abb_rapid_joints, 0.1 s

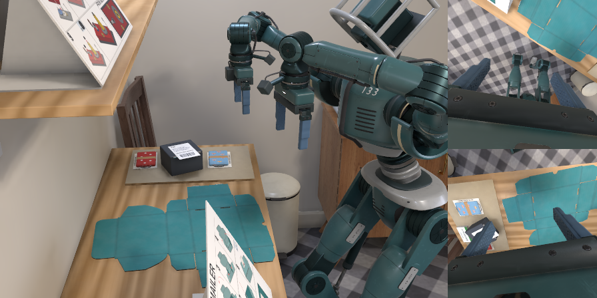R joints 128 51 -103 113 -61 96 -108, 376 -205 1105, -1 2 -100, 19 98 2, 102. L joints 135 39 -107 101 -54 95 -122, 403 158 1155, 1 -2 -100, -1 -100 2, 106. Torso joints 369. Base. Camera 973 1214 1670, -32 -85 -42, -93 36 -2
T_ROB_R: MoveAbsJ [127.9,51.4,-103.0,113.0,-60.9,96.0,-108.4], vmax, fine, tool0;
T_ROB_R: g_MoveTo 102.0;
T_ROB_L: MoveAbsJ [134.9,38.8,-107.0,100.9,-54.2,94.8,-121.9], vmax, fine, tool0;
T_ROB_L: g_MoveTo 106.1;
Set_torso [368.8];
Set_base [0.0,0.0,0.0];

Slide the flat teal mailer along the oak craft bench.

T_ROB_R: MoveAbsJ [126.9,50.1,-106.3,109.8,-61.8,92.1,-95.7], vmax, fine, tool0;
T_ROB_R: g_MoveTo 98.0;
T_ROB_L: MoveAbsJ [130.8,35.8,-107.1,96.2,-56.8,91.6,-124.9], vmax, fine, tool0;
T_ROB_L: g_MoveTo 106.0;
Set_torso [369.8];
Set_base [0.0,-0.2,0.0];
